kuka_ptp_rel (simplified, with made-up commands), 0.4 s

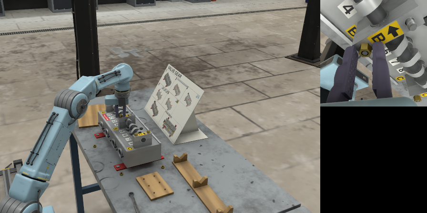R joints -38 42 -2 53 -31 103 117, 559 375 182, 0 -1 -100, 92 -38 0, 20. Torso joints 438. Base. Camera 83 -1005 922, 39 81 -43, 90 -43 1

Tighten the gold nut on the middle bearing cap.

PTP_REL {A1 2.75, A2 1.15, A3 8.00, A4 -1.85, A5 -6.26, A6 1.66, A7 -42.30}
